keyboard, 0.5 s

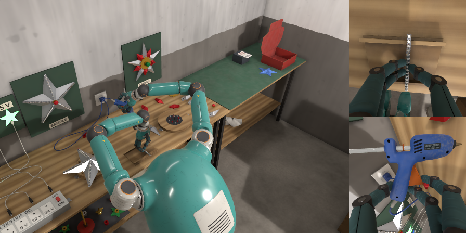R -314 1051 1429, -67 68 31, 29 62 -73, 40, tips 0 -38 146, 12 34 147, -12 3 147. L -163 1193 1198, -5 100 -4, 73 6 68, 3, tips 0 10 145, 12 -10 147, -12 -10 147. Base. Camera 1223, 1 62 78, 100 -2 0

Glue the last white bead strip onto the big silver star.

R> x15 L> a3 r47 s3 e1 x3 index 0 1 0
